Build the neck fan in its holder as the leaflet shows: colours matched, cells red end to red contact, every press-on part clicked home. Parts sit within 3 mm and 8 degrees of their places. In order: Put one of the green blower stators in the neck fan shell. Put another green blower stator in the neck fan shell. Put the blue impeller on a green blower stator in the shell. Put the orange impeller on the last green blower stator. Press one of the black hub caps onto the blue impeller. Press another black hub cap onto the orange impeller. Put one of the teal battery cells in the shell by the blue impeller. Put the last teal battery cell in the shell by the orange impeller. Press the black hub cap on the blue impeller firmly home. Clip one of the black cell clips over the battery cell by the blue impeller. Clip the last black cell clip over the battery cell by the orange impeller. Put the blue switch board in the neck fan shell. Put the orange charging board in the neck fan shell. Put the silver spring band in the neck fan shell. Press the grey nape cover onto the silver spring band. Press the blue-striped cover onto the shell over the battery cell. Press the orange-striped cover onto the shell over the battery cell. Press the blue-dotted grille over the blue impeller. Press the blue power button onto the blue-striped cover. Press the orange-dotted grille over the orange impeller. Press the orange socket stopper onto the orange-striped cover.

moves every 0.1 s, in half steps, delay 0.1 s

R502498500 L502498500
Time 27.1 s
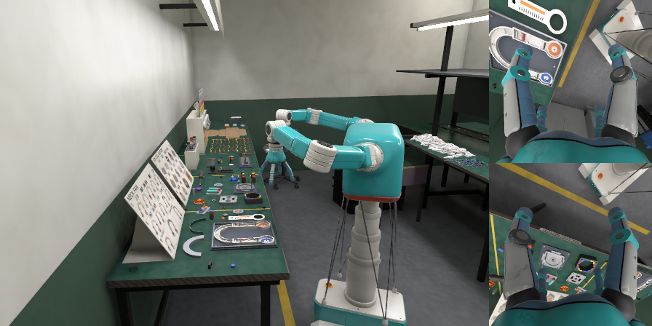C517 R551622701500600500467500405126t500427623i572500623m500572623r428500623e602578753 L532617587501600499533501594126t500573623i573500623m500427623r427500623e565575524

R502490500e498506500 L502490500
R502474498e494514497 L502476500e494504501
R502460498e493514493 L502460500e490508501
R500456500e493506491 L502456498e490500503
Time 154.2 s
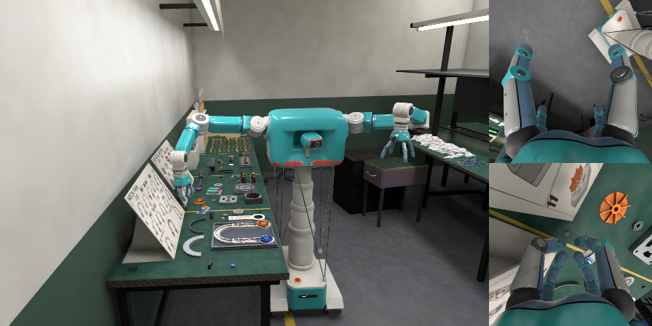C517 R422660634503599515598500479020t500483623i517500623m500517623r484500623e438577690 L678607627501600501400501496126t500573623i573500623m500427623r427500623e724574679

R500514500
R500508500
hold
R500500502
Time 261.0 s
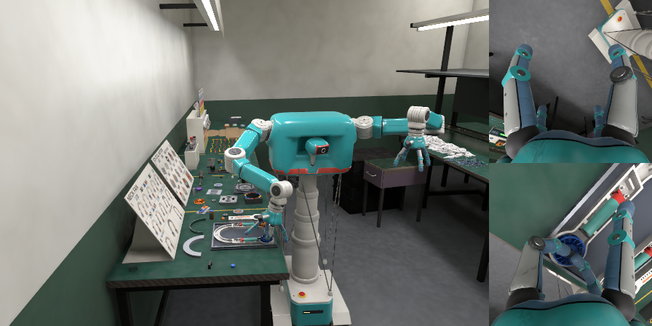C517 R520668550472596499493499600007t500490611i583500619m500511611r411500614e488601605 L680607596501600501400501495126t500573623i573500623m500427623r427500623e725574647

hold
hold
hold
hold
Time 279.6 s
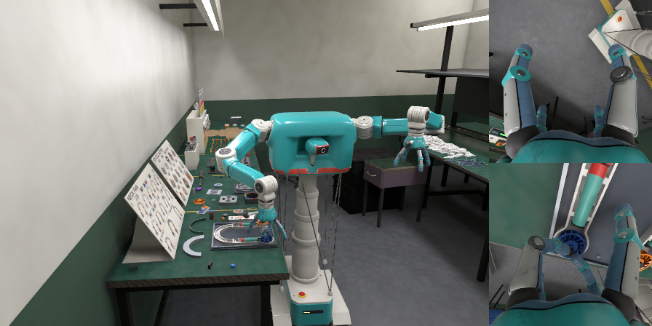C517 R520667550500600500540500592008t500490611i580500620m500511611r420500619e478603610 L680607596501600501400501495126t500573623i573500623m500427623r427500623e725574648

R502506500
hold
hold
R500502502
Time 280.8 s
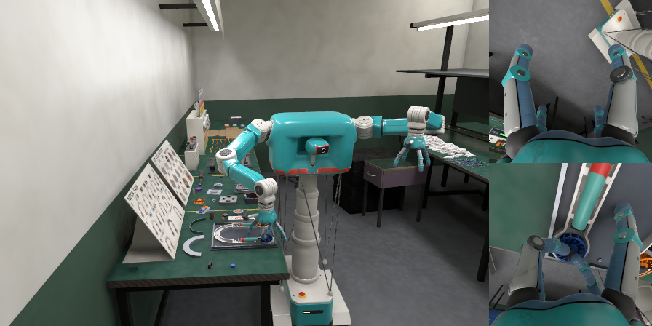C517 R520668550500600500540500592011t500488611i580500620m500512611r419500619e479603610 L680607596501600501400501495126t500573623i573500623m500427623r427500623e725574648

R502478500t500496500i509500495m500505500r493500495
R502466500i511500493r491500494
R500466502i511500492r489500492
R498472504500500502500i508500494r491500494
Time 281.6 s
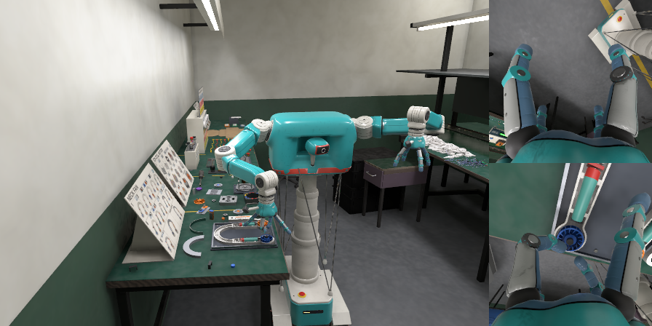C517 R520660550499600500540500592021t500483611i593500611m500518611r404500609e478599609 L680607596501600501400501495126t500573623i573500623m500427623r427500623e725574648

Ri503500497r499500499
Ri502500498
Ri502500498
hold
Ri502500498
Ri502500498
Rt500504500i504500496m500496500
R500502502t500505500m500495500
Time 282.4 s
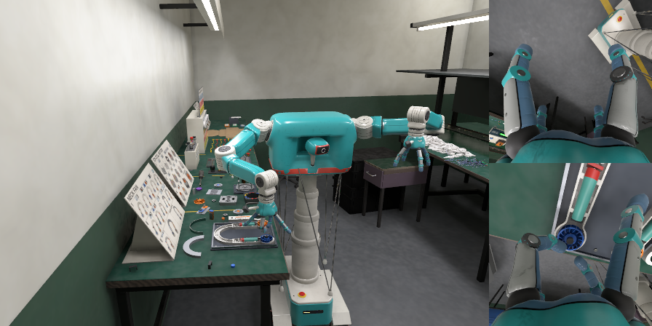C517 R520660550499600500540500592018t500485611i591500613m500516611r405500610e478599609 L680607596501600501400501495126t500573623i573500623m500427623r427500623e725574648

R500506502m500495500
R500508502t500504500i505500496m500495500
R500508500t500504500m500495500
R500508500t500504500m500495500
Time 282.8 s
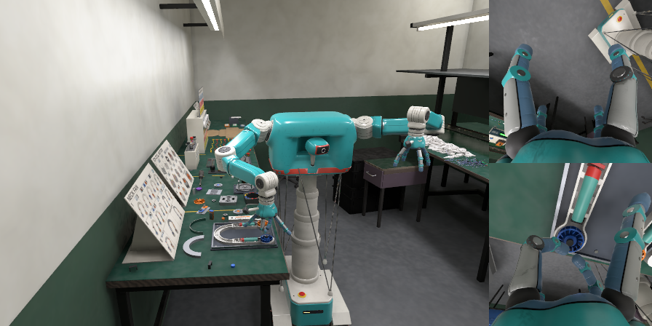C517 R520662550499600500540500592007t500490611i595500610m500510611r405500610e478600609 L680607596501600501400501495126t500573623i573500623m500427623r427500623e725574648

R500508502t500505500m500495500
R500508502t500505500m500495500
R500508500t500505500m500495500
R500508500t500501499m500497498r499500499
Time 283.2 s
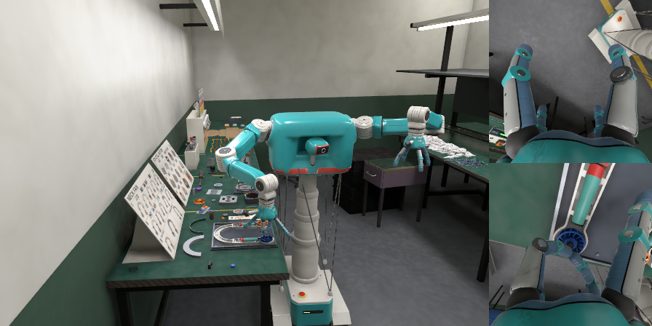C517 R520664550499600500540500592000t500495611i596500609m500506612r405500610e478601609 L680607596501600501400501495126t500573623i573500623m500427623r427500623e725574648

R500508502t500505496i498500501m500491493r501500501
R500508502t500503498i495500504m500495497r504500503
R500508502m500496498r504500503
R500506502
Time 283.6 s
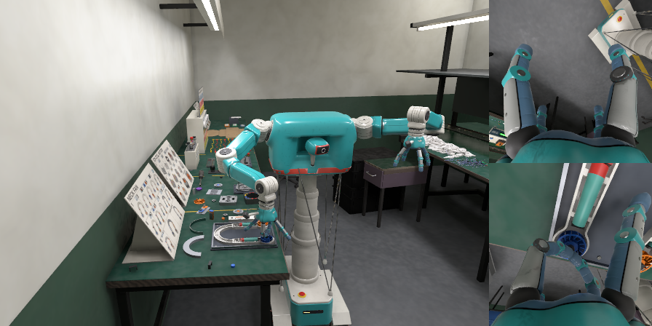C517 R520667550499600500540500592000t500495611i589500615m500505612r409500613e479602610 L680607596501600501400501495126t500573623i573500623m500427623r427500623e725574648

R500504502i501500499r504500503
Rr504500503
Rt500504497m500493495
Rt500508494m500488491r503500502
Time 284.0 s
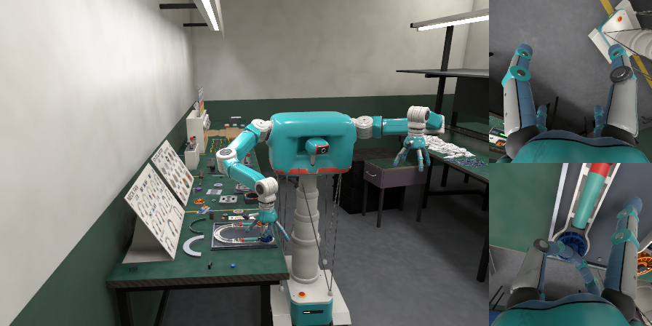C517 R520667550499600500540500592000t500496611i587500616m500505611r413500616e479603610 L680607596501600501400501495126t500573623i573500623m500427623r427500623e725574648

Rt500510491i501500499m500484486r504500502
Ri499500500m500484487r505500503
R500504500i499500501r506500503
R500510500r506500503
R500514500i501500499r506500503
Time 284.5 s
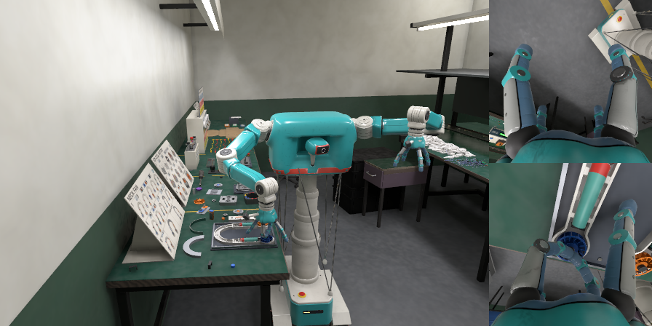C517 R520668550499600499540501592000t500496610i585500618m500505611r420500619e479603610 L680607596501600501400501495126t500573623i573500623m500427623r427500623e725574648

R500518500r505500503
R500520500t500510492
R498520502t500509494i497500502m500485489
R498520502i496500503
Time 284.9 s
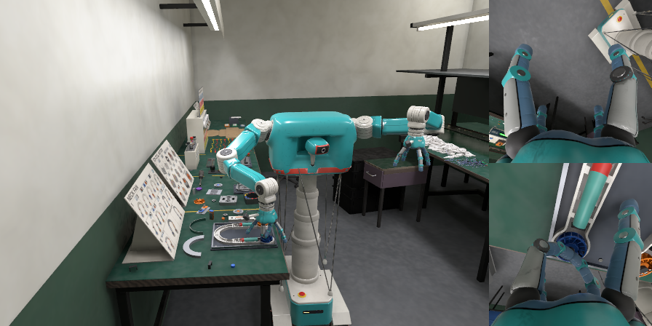C517 R520668550500600499540501592000t500497609i585500618m500504609r424500622e479603610 L680607597501600501400501495126t500573623i573500623m500427623r427500623e725574648

Rr501500500
Ri499500500
Ri502500498
R498514502
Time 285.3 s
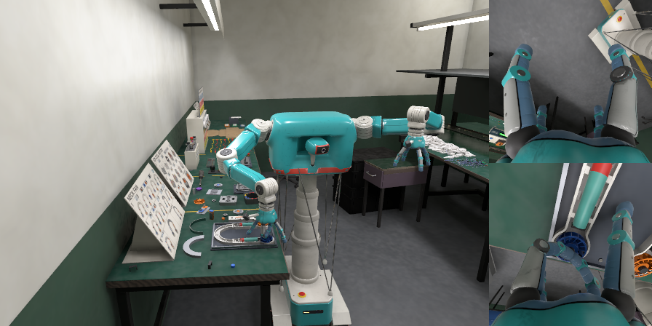C517 R520668550500600499540501592000t500497609i580500620m500504609r425500622e479603610 L680607597501600501400501495126t500573623i573500623m500427623r427500623e725574648

R498506502
R498502502
R500498502
Rt500509493
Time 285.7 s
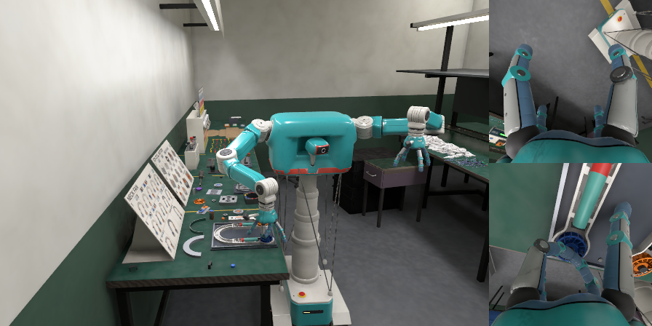C517 R520668550499600500540500592000t500496610i580500620m500504610r425500622e479603610 L680607596501600501400501495126t500573623i573500623m500427623r427500623e725575647

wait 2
R498506502
R498512502
R498518502
R498524502
R498526502
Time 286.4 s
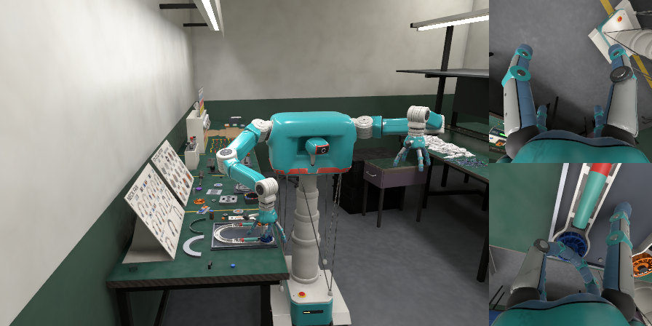C517 R520668550500600499540501592000t500497609i580500620m500504609r425500622e479603610 L680607597501600501400501495126t500573623i573500623m500427623r427500623e725574648

R498528502
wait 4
R500518502
R500510502
R500502502
